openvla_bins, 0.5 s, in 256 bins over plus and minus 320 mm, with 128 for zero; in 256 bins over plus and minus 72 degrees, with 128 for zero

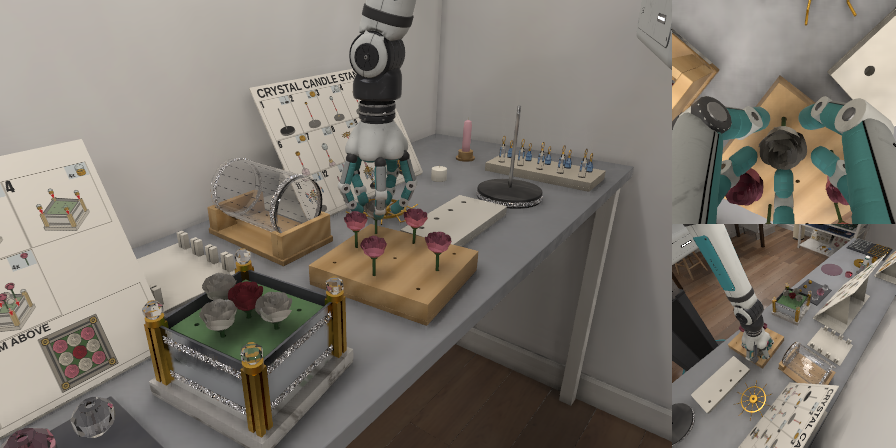R 71 -35 894, 3 91 41, 63 31 -72, 49, tips 0 -32 147, 32 -10 147, 19 27 147, -19 26 147, -31 -10 147. Base. Camera 431, -3 -91 -41

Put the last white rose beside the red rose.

128 128 128 128 128 128 29 128 134 126 120 130 125 123 122 125 133 122 125 136 131 125 128 128 128
